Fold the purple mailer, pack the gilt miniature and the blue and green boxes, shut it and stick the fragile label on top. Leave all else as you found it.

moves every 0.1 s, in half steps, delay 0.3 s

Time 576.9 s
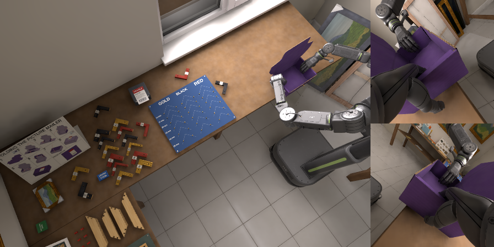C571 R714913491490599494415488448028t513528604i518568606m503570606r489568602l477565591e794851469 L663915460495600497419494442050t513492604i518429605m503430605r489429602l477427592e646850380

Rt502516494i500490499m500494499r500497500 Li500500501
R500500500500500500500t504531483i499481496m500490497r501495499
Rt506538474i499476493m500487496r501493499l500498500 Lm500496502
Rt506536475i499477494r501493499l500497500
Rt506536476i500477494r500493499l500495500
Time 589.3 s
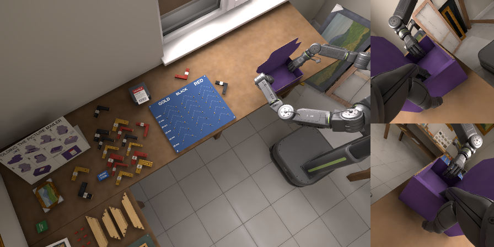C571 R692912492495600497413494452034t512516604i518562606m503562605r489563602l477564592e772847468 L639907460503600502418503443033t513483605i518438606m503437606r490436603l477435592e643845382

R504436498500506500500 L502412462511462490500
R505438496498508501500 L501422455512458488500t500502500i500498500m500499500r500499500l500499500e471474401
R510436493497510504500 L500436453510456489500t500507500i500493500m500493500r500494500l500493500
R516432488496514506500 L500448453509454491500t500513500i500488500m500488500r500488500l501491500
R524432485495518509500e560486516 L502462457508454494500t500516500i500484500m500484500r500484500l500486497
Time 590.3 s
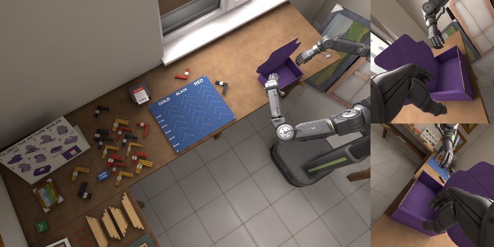C571 R696887490490599497406489467034t512516604i518562606m503562605r489563602l477564592e789842475 L639879448506599515457516411070t513501604i518419606m503419605r490419602l477420590e632834349

R564470453496516506500t501484500i500516500m500516500r500516500l500513498 L501496469504454498500
R568480451496514506500t501485500i500514500m500515500r500513500l500511496 L501496469503454501500
R569484450498512505500i500509500r500509500l499508497 L502496471503454501500
R569486450499510503500 L502494471502452499500
R568488448499510503500t500499500 L500494471504452498500
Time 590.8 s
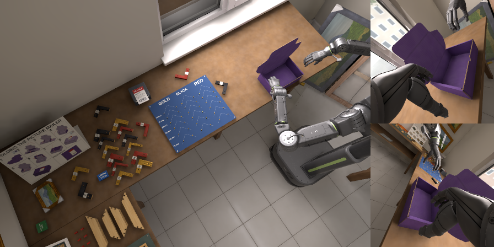C571 R706878481482598497403482482064t513501605i518578605m503578605r489578602l477579590e807841474 L638878442501598519489519402075t513504605i518417605m503418605r490417602l478420590e631828338

R565490450498510501500 L500496471504454500500l499497499
R547492463 L500496480503466501500
R526496479498504501500
hold
hold
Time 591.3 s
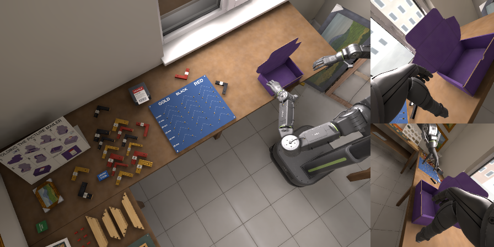C571 R720875471480598498403480490078t513494605i518585605m503585605r489585602l477584588e824838470 L638877436495598520521520404075t513504605i518417605m503418605r490417602l477419589e633827332

hold
hold
hold
hold
R504496498 L503498496
hold
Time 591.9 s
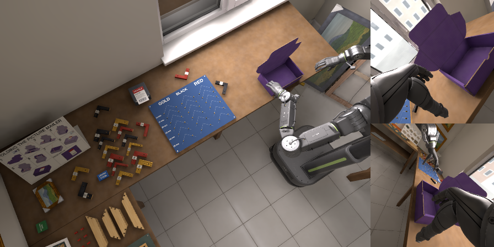C571 R722875470479598498403479491078t513494605i518585606m503585605r489585602l477584588e827838468 L638877435494598520526521406075t513504605i518417605m503418605r490417602l477417588e633828331

R505496496 L503498496
L503498496
hold
hold
hold
hold
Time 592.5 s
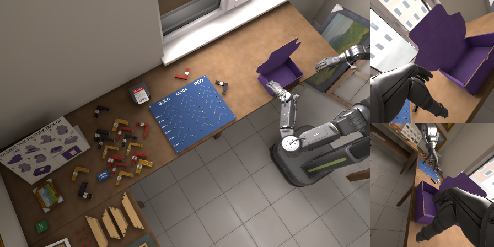C571 R722874470479598498403479491078t513494605i518585606m503585605r489585602l477584588e827837468 L638877435494598520526520406075t513504605i518417605m503418605r490417602l477417588e633828331

Le510522498
L502498499e523548493
Le536570492
Le548586493
Le558596497
Le569604505
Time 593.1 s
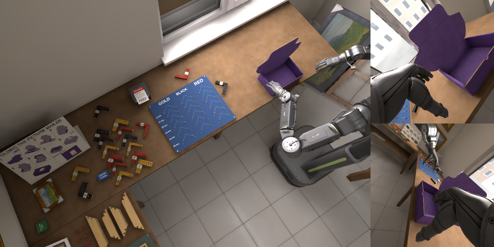C571 R722874470479598498403479491078t513494605i518585606m503585605r489585602l477584588e827837468 L638877435494598520526521406075t513504605i518417605m503418605r490417602l477417588e634830330

Le563590508
hold
L501500497
hold
hold
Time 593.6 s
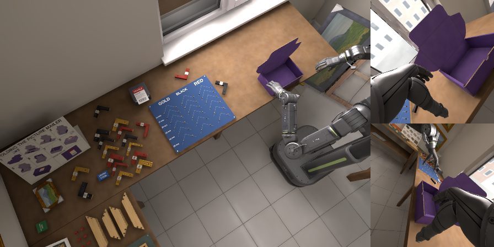C571 R722875470480598498403479491078t513494605i518585606m503585605r489585602l477584588e827837468 L638877435494598520526521406075t513504605i518417605m503418605r490417602l477417588e646848330

hold
hold
B501503501
B504509504
B507516508
B510523511
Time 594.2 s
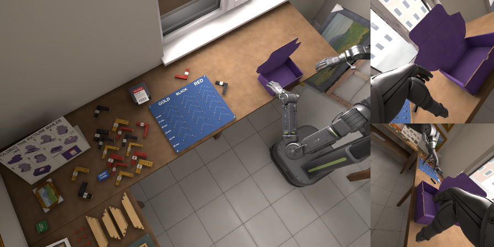C571 R722874470479598498403479491078t513494605i518585606m503585605r489585602l477584588e827837468 L638877435494598519526520406075t513504605i518417605m503418605r490417602l477417588e648852330

B513531515
R496498497 B515537518
B517543520
B520548523
B522553525
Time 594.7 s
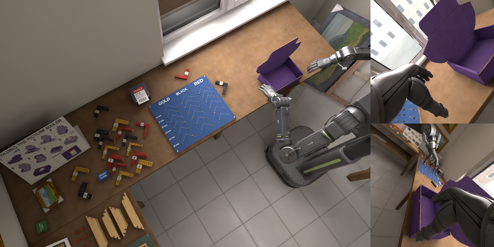C571 R705875467479598497403479487078t513494605i518585606m503585605r489585602l477584588e813837469 L622877428493598519530520407075t513504605i518417605m503418605r490417602l477417588e638852325

B523557527
B524561529
B525563530
B525565531
B525565531
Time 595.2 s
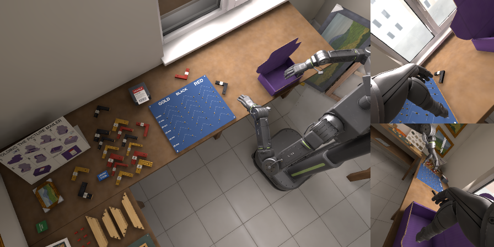C571 R665875456480598495405479478078t513494605i518585606m503585605r489585602l477584588e774837469 L587877411491598518539520410075t513504605i518417605m503418605r490417602l477417588e614852310

B526565531
B526564530
B525562530
B523560529
B522556527
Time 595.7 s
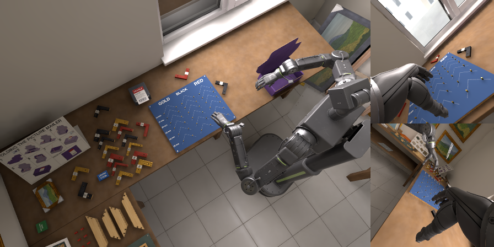C571 R618874438481598493408479467078t513494605i518585606m503585605r489585602l477584588e725837464 L545877383489598517549520415075t513504605i518417605m503418605r490417602l477417588e584852287

B521552524
B519547522
B517541519
B514534517
B512528514
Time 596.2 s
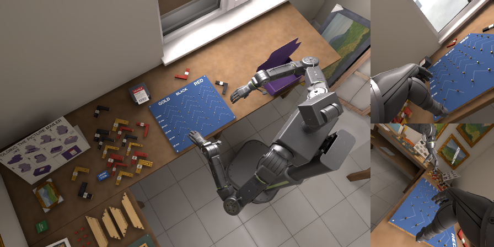C571 R578874417482598491412480457078t513494605i518585606m503585605r489585602l477584588e681837454 L511877355488598516557521421075t513504605i518417605m503418605r490417602l477417588e560851263

B509522510
B506514506
B503507503
B502503502
B506505504
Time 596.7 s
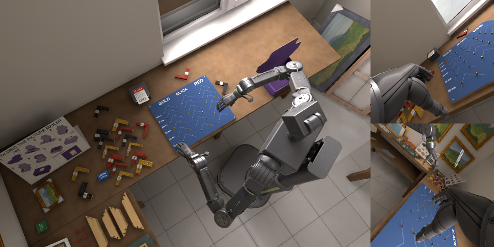C571 R558874405482598490414480453078t513494605i518585606m503585605r489585602l477584588e657837447 L495877340487598516562520424075t513504605i518417605m503418605r490417602l477417588e547852249

B512511508
B518517511
B524522514
B529527517
B533532521
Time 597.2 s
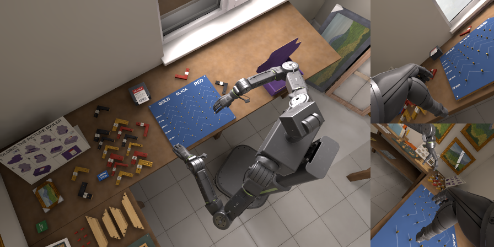C571 R552874404482598489415479451078t513494605i518585606m503585605r489585602l477584588e649837446 L490876337486598515563521425075t513504605i518417605m503418605r490417602l477417588e543852246

B537536523
B541540525
B544543528
B546545530
B548547530
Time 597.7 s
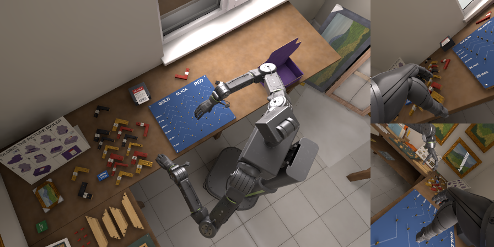C571 R521874394483598488419479445078t513494605i518585606m503585605r489585602l477584588e618837444 L465877322485598514569520430075t513504605i518417605m503418605r490417602l477417588e526852237

B550548531
B550549532
B550549532
B549548531
B548547530
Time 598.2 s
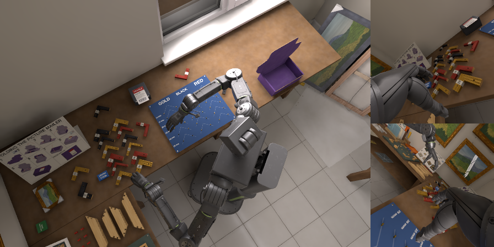C571 R478874374485598486426479436078t513494605i518585606m503585605r489585602l477584588e569837436 L430877297484598512576520439075t513504605i518417605m503418605r490417602l477417588e501852220

B546545528
B543542527
B540539525
B536535523
B532530520
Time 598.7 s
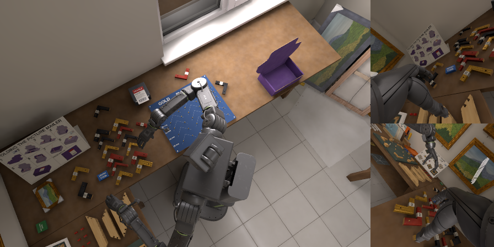C571 R437874350487598484434480428078t513494605i518585606m503585605r489585602l477584588e520837421 L398877268482598510583520448075t513504605i518417605m503418605r490417602l477417588e478851199

B527526517
B522521514
B517516510
B512510507
B506505503
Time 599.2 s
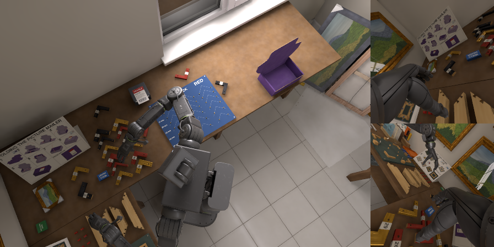C571 R411875331488598484440480423078t513494605i518585606m503585605r489585602l477584588e487837408 L379877246482598509587520454075t513504605i518417605m503418605r490417602l477417588e463851183

hold
hold
hold
hold
hold
